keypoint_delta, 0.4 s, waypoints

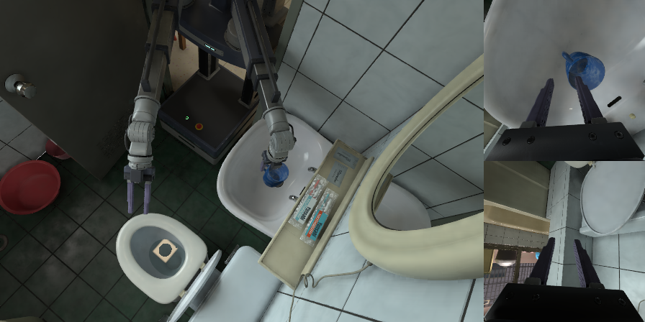R -216 872 173, -4 54 -84, 100 -1 -5, 35. L 224 981 371, 3 100 1, 98 -3 18, 40. Camera 1798, 11 92 37, 99 -12 0

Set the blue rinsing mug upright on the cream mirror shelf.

R500500500500499500500499500 L506500498499500501499500500
